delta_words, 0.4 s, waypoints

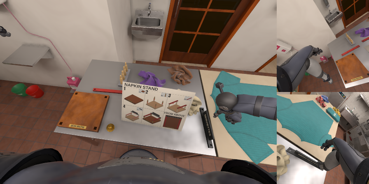R 466 602 225, 0 100 -1, 100 0 -9, 51, tips 15 14 124, 24 79 126, 6 80 125, -10 40 66, -21 39 60. L -442 203 304, 0 100 0, -5 0 -100, 96, tips 15 12 123, 21 -106 124, 4 -106 125, -13 -107 122, -28 -104 102. Base. Head 3 57. Camera 790, 0 84 54, 100 0 0

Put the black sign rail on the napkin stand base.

R down 16 tipaway 0 open 1t500500500i500500500m500500500r500500499l500500499 L down 1
